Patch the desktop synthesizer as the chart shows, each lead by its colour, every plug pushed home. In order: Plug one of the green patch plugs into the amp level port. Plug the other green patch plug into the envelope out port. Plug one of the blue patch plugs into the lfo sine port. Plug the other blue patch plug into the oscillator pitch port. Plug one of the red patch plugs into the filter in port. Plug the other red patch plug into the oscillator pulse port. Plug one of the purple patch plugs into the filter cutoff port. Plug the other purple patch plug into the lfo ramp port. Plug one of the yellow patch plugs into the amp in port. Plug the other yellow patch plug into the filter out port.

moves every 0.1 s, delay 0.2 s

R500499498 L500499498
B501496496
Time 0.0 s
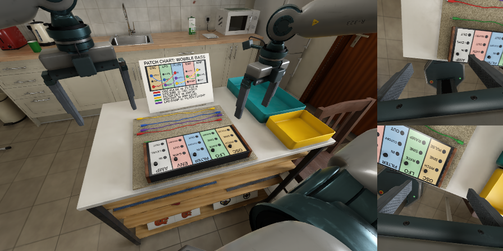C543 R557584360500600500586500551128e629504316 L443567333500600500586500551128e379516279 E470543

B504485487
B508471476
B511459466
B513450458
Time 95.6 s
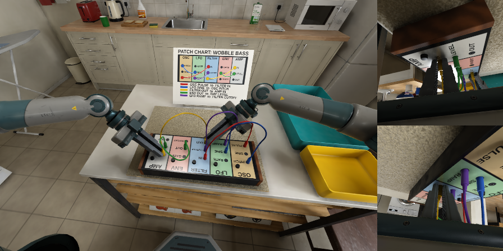C547 R518624343432570477532500405010e631572308 L474624328568571479530500595011e355563304 E506547

hold
hold
R501499499500500500510 L500499499500500500510
R501499499500500500507 L500499499500500500506
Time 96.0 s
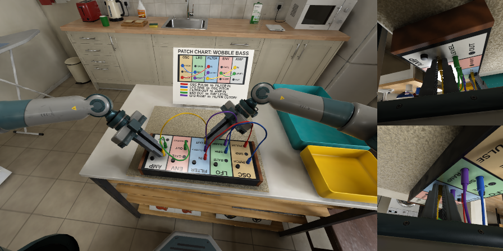C547 R518624343433571477532500405010e631572308 L474624328568571479530500595011e354563303 E506547

hold
R500499499
L500499499
R502496500 L498497500
R505492500 L496493501
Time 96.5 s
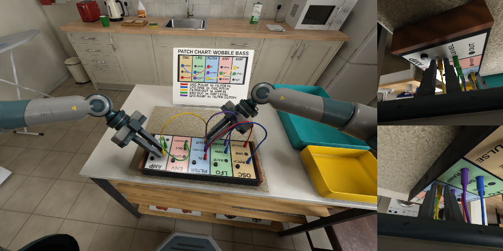C547 R518624343433571477532500405017e631572308 L474624328568571479530500595017e354563303 E506547

R510484502 L491484503
R515476504 L487476504
R520469508e507482497 L484470508
R523466512 L483469512
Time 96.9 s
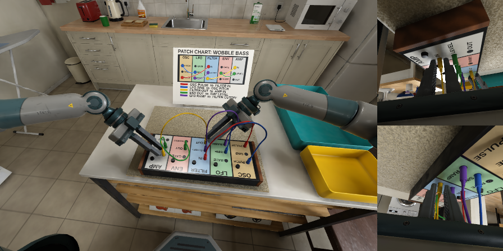C547 R521618344433571477532500405017e633570307 L471618330568571479530500595017e353561301 E506547

R525465518 L485473521e501488502
R528466523 L488478530
R533469529500500500500 L492485540
R538473534 L495490548
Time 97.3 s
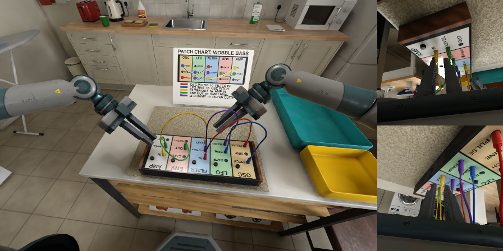C547 R529607350433571477532500405017e635563306 L466610336568571479530500595017e352557301 E506547

R541479536 L498495552
R541484536500500500533 L498497554500500500533e524499530
R540490533e493492507 L498499553
R537494529 L497499551
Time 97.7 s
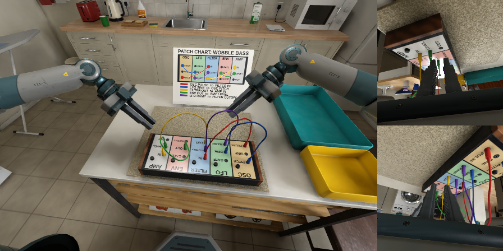C547 R543599363433570477532500405035e635559307 L464607354568570478531500595031e358557309 E506547

R534498522 L497499544
R528499515 L498500535
R519499508 L499499525
R511499504 L499499516
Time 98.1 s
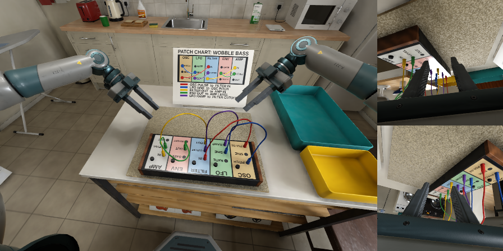C547 R556599372433570477532500405050e633558308 L463608371568570478531501595050e366556317 E506547

hold
L500499502
hold
hold
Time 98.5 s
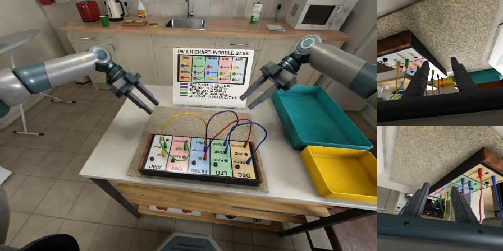C547 R558599373433570477532500405050e633558308 L463608375568570478530500595050e368557319 E506547

hold
hold
hold
hold
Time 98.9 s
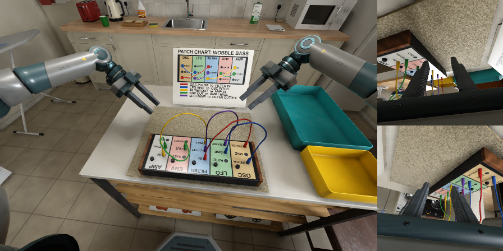C547 R557599373433571477532500405050e633558308 L463608375568570478530500595050e368557319 E506547

hold
hold
hold
hold
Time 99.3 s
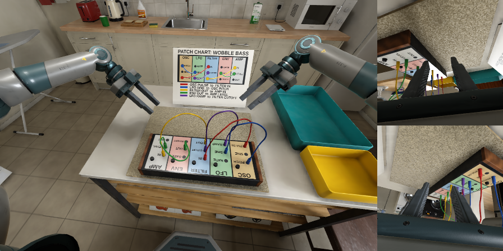C547 R557599373433571477532500405050e633558308 L463608375568570478530500595050e368557319 E506547

done
